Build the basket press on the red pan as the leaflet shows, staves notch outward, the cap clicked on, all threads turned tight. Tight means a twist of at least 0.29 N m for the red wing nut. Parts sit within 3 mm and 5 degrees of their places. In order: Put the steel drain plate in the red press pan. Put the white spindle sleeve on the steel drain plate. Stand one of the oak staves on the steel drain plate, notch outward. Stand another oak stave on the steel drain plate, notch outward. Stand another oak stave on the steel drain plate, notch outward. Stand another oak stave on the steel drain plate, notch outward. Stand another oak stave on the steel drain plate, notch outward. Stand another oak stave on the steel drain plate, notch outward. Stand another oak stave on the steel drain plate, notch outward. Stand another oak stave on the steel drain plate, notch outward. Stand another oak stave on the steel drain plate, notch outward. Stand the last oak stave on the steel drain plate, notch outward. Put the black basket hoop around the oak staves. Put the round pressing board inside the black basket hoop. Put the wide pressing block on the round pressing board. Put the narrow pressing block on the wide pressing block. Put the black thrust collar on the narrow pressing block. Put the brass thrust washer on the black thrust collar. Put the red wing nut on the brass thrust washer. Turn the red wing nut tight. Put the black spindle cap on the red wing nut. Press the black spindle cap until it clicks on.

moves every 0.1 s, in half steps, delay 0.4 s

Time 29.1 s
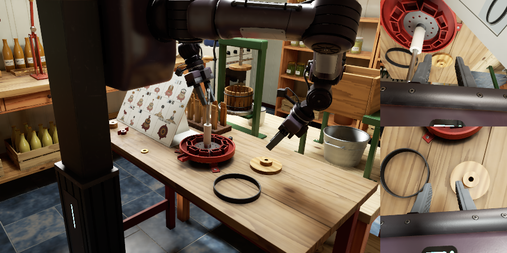C522 R566611478451583526548500588040e568512404 L521594540532591475566497575039e434509588

L490534557516506516500
L492526534510504510500
R498498499 L493516517506502506500
hold
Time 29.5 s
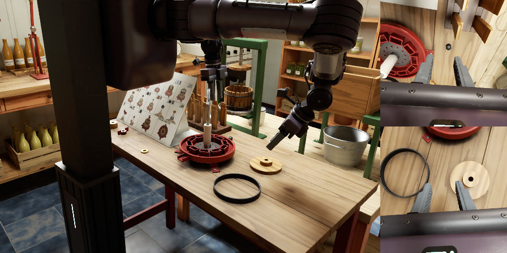C522 R566611478451583526548500588040e567512404 L528599564510599492572499570034e452503581

hold
hold
hold
hold
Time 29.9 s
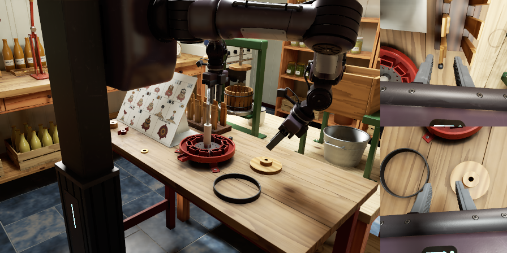C522 R566611478451583526548500588040e567512404 L527605573500600499574500567034e459504578

L498502499
hold
L496500500
hold
hold
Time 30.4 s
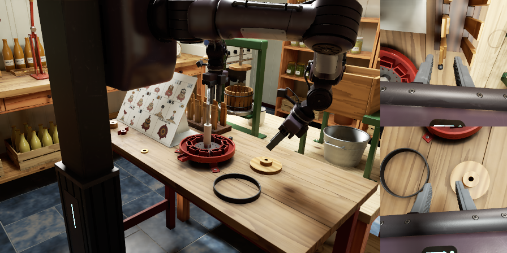C522 R566611478451583526548500588040e567512404 L527605573500600500574500567034e459504578

L497514498502502501500
L498532496
L498554496
L498564499
L496552500
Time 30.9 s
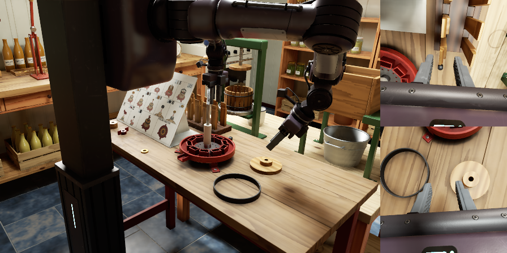C522 R566611478451583526548500588040e567512404 L527606573500600500574500567034e459505578

L496532500500500500466
L497514498
hold
hold
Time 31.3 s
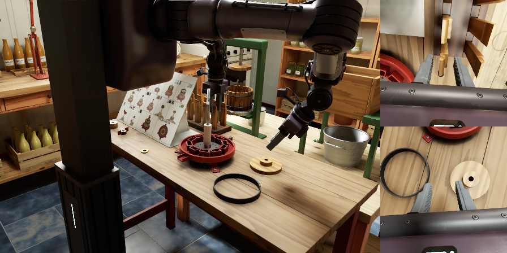C522 R566611478451583526548500588040e567512404 L527617572500600500575500567034e462511576

L497498501
hold
hold
L496496500
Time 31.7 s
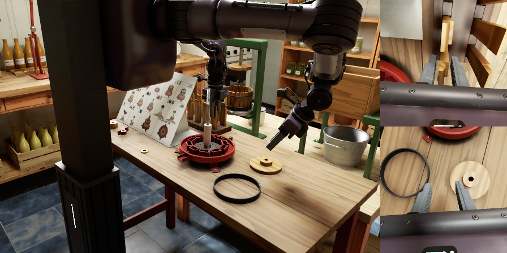C522 R566611478451583526548500588040e567512404 L527621572499600500575500567017e463514575

L496494500
L498482499
L499470497500502500500
L499450490500510500500e502466501
L502440476498522499500e506454494
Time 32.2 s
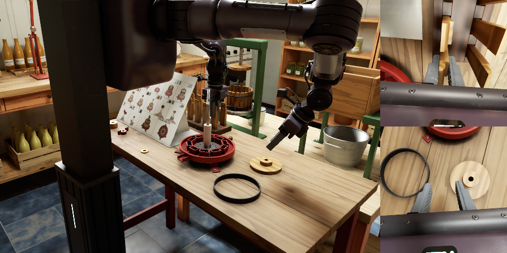C522 R566611478451583526548500588040e567512404 L527621572499600500575500567014e462514575

L517452438500540500500e522466483
L531474400500554500500e543482465
L533486383500558500500
L532486377500558500500
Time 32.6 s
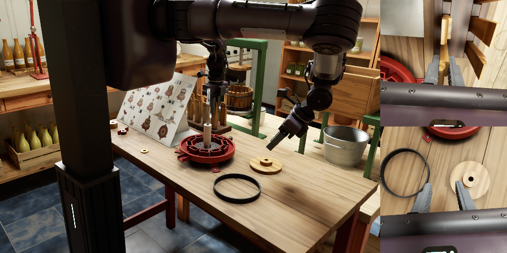C522 R566611478451583526548500588040e567512404 L528614571500600500577500564014e462510576

L523486377501558498500
L518484378499560497500
L507488381498564499500
L495494389500564500500e540484440
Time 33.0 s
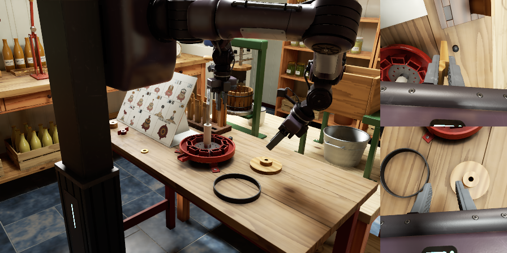C522 R566611478451583526548500588040e567512404 L534607552500600500595500532014e469504570

L480502407500558500500
L469510434498546499500
L469510461498528499500
L475506483500512500500
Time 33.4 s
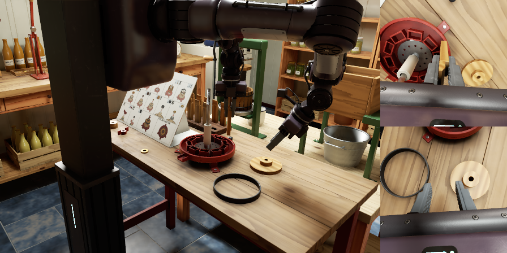C522 R566611478451583526548500588040e567512404 L538605525500600500599500485014e479501558

L487502495500504500500
hold
hold
L497506498
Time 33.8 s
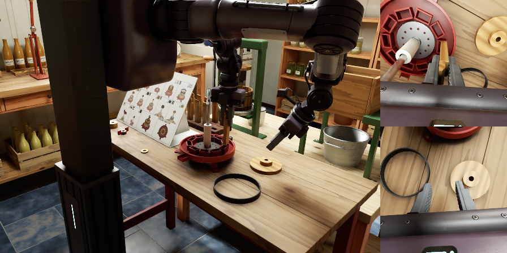C522 R566611478451583526548500588040e568512404 L533606510501600500588499452014e483499552

L496514500
L497522501
L497524501
L497524498
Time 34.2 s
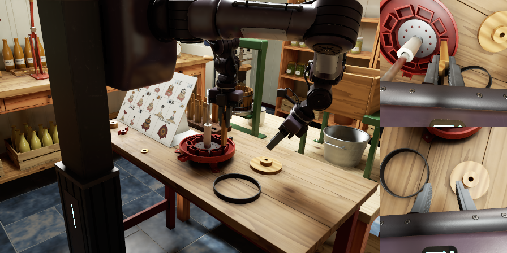C522 R566611478451583526548500588040e568512404 L532607509500600500587499450014e483499551

L498520499
L498512499
hold
hold
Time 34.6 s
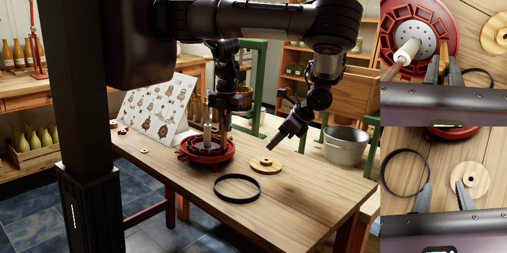C522 R566611478451583526548500588040e567512404 L532611509500600500587500451014e484502551

L496500500500500500512
hold
hold
hold
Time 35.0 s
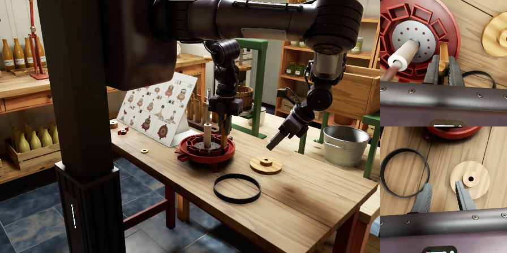C522 R566611478451583526548500588040e567512404 L532614509501600500587500450014e484504550

hold
L497498501
L497494501
L497482501
L497466501
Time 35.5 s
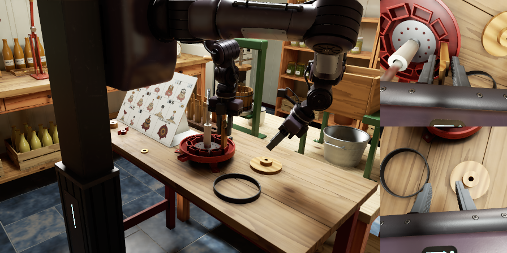C522 R566611478451583526548500588040e568512404 L532615509500600500587500450026e484504550

L496442500
L500424504501496498500
L520434530500472500500
L539456560499446502509
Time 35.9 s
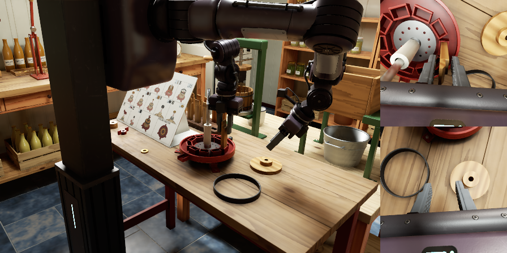C522 R566611478451583526548500588040e567512404 L532612509500600500587500450026e484503551

L536480597500432500500
L519498622500428500500
L494506633498432499500
L472512632500438500500
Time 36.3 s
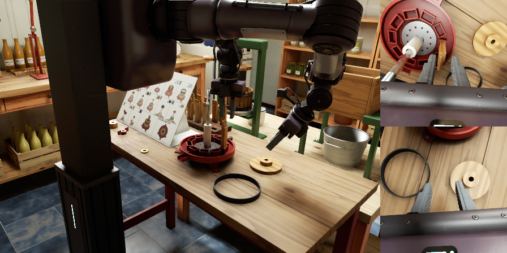C522 R566611478451583526548500588040e567512404 L535598513501600500593499464026e481496553

L458514628500444500500
L449516623500448500500
L443516617500452500500e443508546
L441516609500456500500
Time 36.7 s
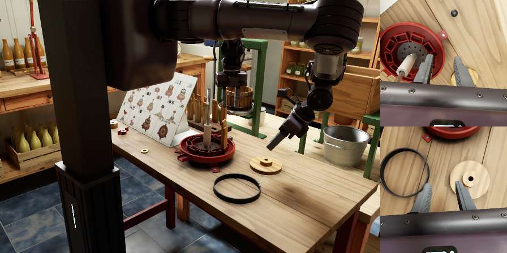C522 R566611478451583526548500588040e568512404 L538598540500600500599500516035e475499563

L444514592500462500500
L452512571502472501500
L467510545502486501500
L480510526
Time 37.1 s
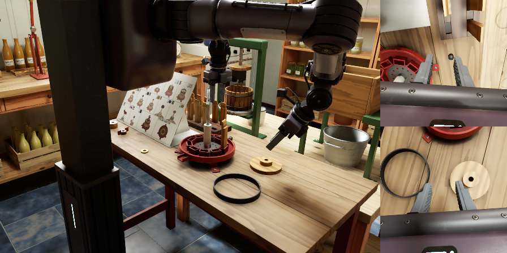C522 R566611478451583526548500588040e567512404 L527602567500600499585500553035e461502576

L492506509
L496500502501500498500
hold
hold
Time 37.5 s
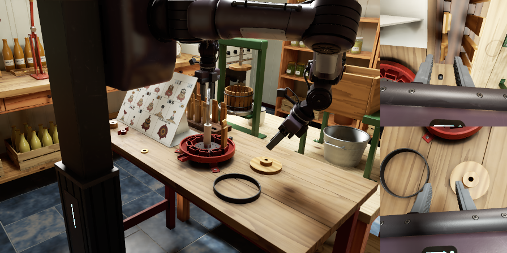C522 R566611478451583526548500588040e567512404 L519605581500600500574500567035e451504582

L497514498500500500500
L498534496
L499556497
L497566501
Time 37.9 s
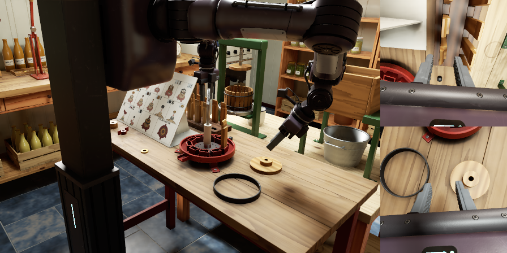C522 R566611478451583526548500588040e567512404 L518605582500600500574500567035e450505582

L497552498
L497532498500500500466
L496514500
hold
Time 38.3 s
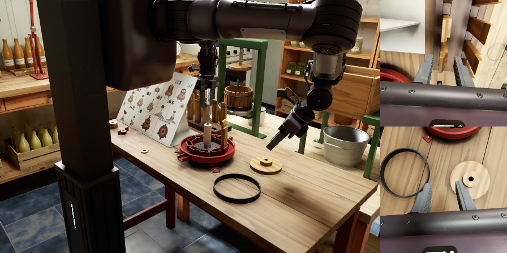C522 R566611478451583526548500588040e567512404 L519615582500600500574500567035e452509582

hold
hold
hold
hold
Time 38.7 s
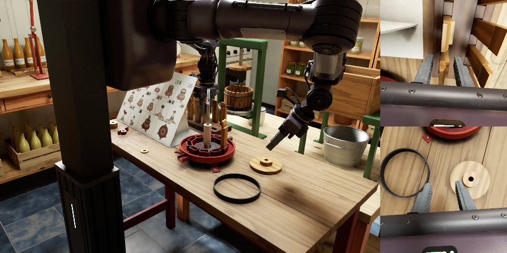C522 R566611478451583526548500588040e567512404 L519621582500600500574500567034e454514581

hold
L497494501
L498482499e508486498
L498468499
L497442498500508500500
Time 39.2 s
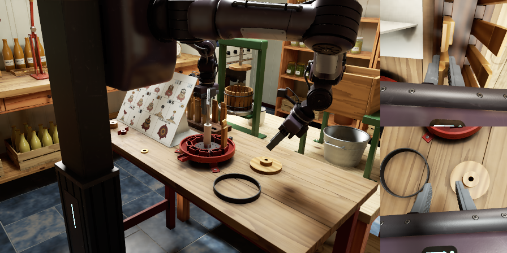C522 R566611478451583526548500588040e567512404 L519621582500600500574500567014e454514581

L493418492500520500500
L495402469500542500500
L498400443500562500500
L512412419500566500500e517436480
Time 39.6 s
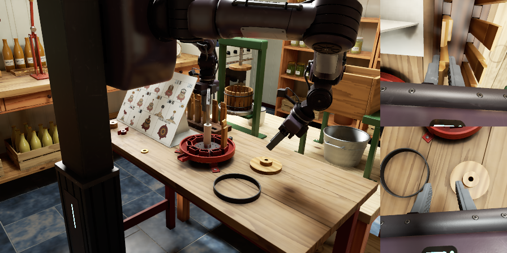C522 R566611478451583526548500588040e567512404 L519616582500600500575500566014e454511581

L525430401500564500500
L536446394500558500500
L541456390500554500500
L541464390500552500500
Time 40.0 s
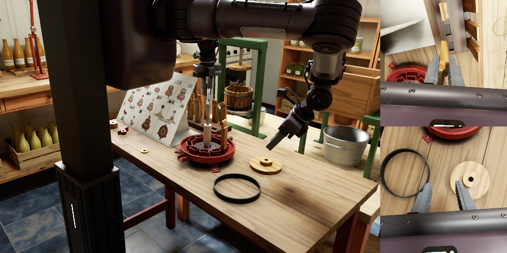C522 R566611478451583526548500588040e567512404 L519595573500600500593499536014e450498582

L540470387498550499500
L538478383498548499500e563484435
L534486381500550500500e564486426
L528496380500552500500e559492423
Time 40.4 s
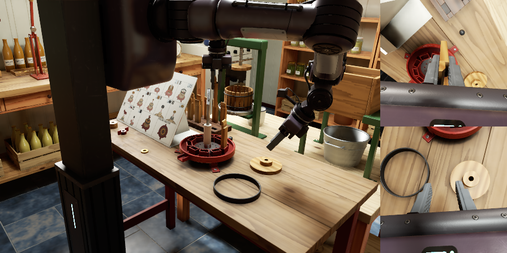C522 R566611478451583526548500588040e567512404 L528584549500600501600500492014e459489574

L518510381498554499500
L500532389498558499500
L479554405498558499500
L457576438498552499500
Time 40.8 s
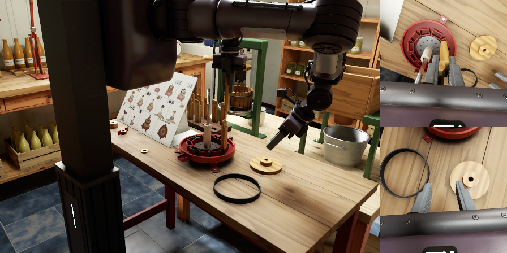C522 R566611478451583526548500588040e567512404 L536580523500600500589500454014e473485560

L445586475499544497500
L448576502499532497500
L458558517500518500500
L472538516500510500500
